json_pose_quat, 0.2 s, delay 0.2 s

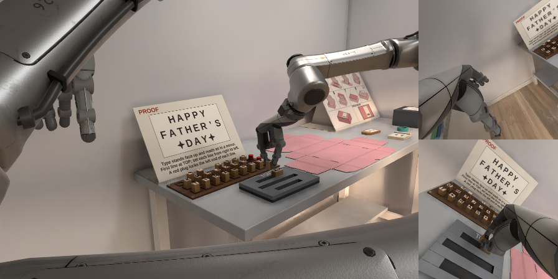R 679 -214 70, 1 0 -100, 100 -9 1, 3, tips 16 37 134, 17 63 135, 7 48 68, -11 46 61. L 584 335 280, 0 0 -100, -100 0 0, 104, tips 9 10 133, 25 -112 135, 6 -113 135, -11 -113 131. Base. Camera 142 495 364, 72 -65 -25, -68 -73 -5
{"right": {"position": [0.679, -0.214, 0.070], "rotation": [0.003, 0.739, 0.673, 0.002], "gripper": 0.003, "thumb": [0.016, 0.037, 0.134], "index": [0.017, 0.063, 0.135], "middle": [0.007, 0.048, 0.068], "ring": [-0.011, 0.046, 0.061]}, "left": {"position": [0.584, 0.335, 0.280], "rotation": [0.002, 0.707, -0.707, 0.000], "gripper": 0.104, "thumb": [0.009, 0.010, 0.133], "index": [0.025, -0.112, 0.135], "middle": [0.006, -0.113, 0.135], "ring": [-0.011, -0.113, 0.131]}, "base": [0.000, 0.000, 0.000]}

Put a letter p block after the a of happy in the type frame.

{"right": {"position": [0.675, -0.213, 0.051], "rotation": [0.000, 0.739, 0.674, -0.001], "gripper": 0.000, "thumb": [0.018, 0.057, 0.127], "index": [0.020, 0.045, 0.128]}, "left": {"position": [0.585, 0.335, 0.280]}}
